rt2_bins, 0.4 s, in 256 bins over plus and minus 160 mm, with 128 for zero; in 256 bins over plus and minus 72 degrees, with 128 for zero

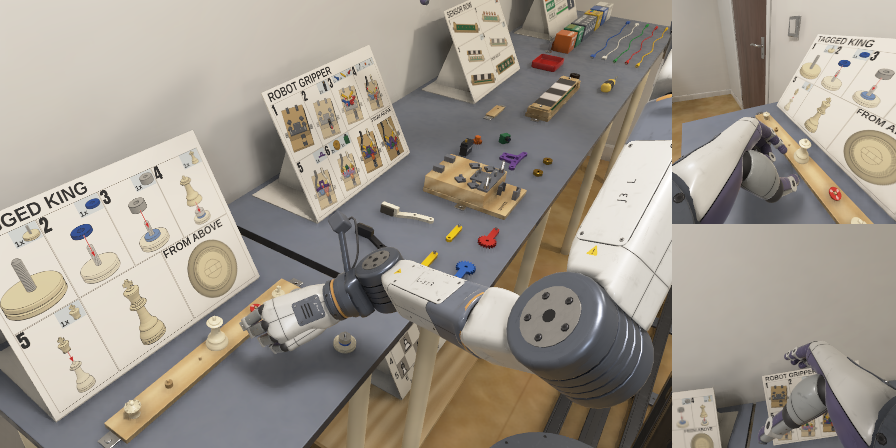R 576 -46 492, 39 65 -66, 91 -39 15, 96, tips 15 -12 123, 21 106 124, 4 106 125, -13 107 122, -28 104 102. L 525 437 84, 68 -13 -72, -29 -95 -11, 20, tips 15 -22 124, 15 -71 125, 6 -44 74, -9 -40 66, -21 -39 60. Camera 81 928 719, 44 -69 -57, -83 -56 3

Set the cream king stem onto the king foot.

0 128 128 128 128 128 128 0 128 128 128 128 128 128 128 128 128 128 128 128 128 128 128 143 144 121 117 116 148 201 128 128 128 128 128 128 128 128 128 128 128 128 128 128 128
